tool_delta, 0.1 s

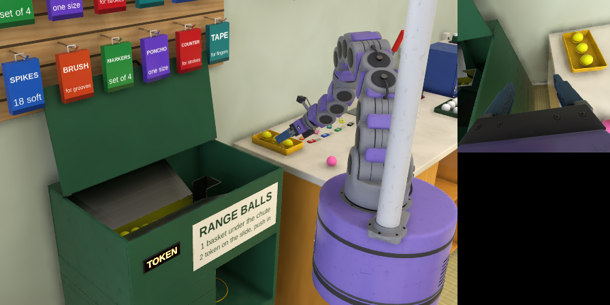R 226 788 1855, -59 66 48, 64 1 77, 79. Base. Camera 1850, 1 42 91, 100 -1 0

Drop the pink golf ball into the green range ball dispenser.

R468541481493500505500 B500500500
